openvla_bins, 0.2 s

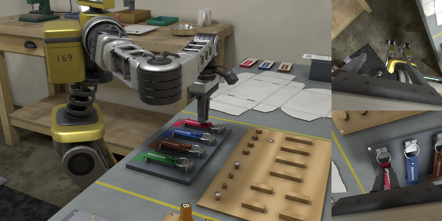R 107 20 1019, 0 92 39, -46 34 -82, 14. L -138 -395 1340, 0 92 39, 26 37 -89, 110. Base. Camera 457, 0 -92 -39

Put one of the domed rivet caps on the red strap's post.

128 130 129 128 128 128 20 128 128 128 128 128 128 255 128 128 128
